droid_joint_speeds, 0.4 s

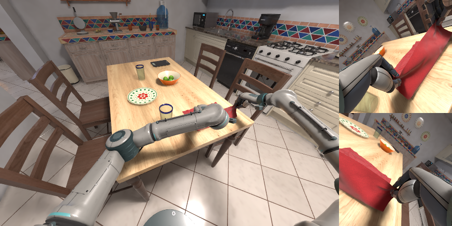R joints 82 75 104 77 -58 -54 -12, 645 -433 95, 25 10 -96, 91 32 27, 0, tips 17 47 121, 21 60 122, 4 50 124, -13 49 120, -28 51 106. L joints 79 -6 104 81 -10 112 -142, 555 -196 90, 23 -1 -97, -97 4 -23, 0, tips 16 -41 122, 20 -53 120, 4 -49 124, -13 -48 120, -28 -50 106. Torso joints 649. Camera 132 -2 540, 73 -3 -69, -4 -100 0

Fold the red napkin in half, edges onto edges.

[0.20, -0.54, -0.14, -0.50, -0.33, -0.20, 0.43, 1.00, 0.000, 0.000, 0.000, 0.000, 0.000, 0.000, 0.000, 0.000, 0.000, 0.000, 0.000, 0.000, 0.000, 0.000, 0.000, 0.05, -0.14, 0.31, -0.76, 0.45, -0.22, -0.42, 1.00, 0.000, 0.000, 0.000, 0.000, 0.000, 0.000, 0.000, 0.000, 0.000, 0.000, 0.000, 0.000, 0.000, 0.000, 0.000, 0.000]
